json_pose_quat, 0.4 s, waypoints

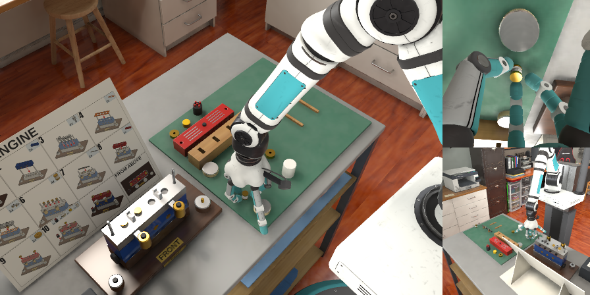R 448 150 32, 0 0 -100, 63 77 0, 24, tips 0 -20 147, 113 -37 129, 12 16 147, -12 16 147, -112 -37 129. Base. Camera 43 588 951, 47 -41 -78, -65 -76 1
{"arm": {"position": [0.448, 0.150, 0.032], "rotation": [0.001, -0.336, -0.942, 0.000], "gripper": 0.024, "thumb": [0.000, -0.020, 0.147], "index": [0.113, -0.037, 0.129], "middle": [0.012, 0.016, 0.147], "ring": [-0.012, 0.016, 0.147], "little": [-0.112, -0.037, 0.129]}, "base": [0.000, 0.000, 0.000]}

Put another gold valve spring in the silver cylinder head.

{"arm": {"position": [0.448, 0.149, 0.029], "gripper": 0.014, "thumb": [0.000, -0.014, 0.147], "middle": [0.008, 0.011, 0.147], "ring": [-0.008, 0.011, 0.147], "little": [-0.112, -0.036, 0.129]}}
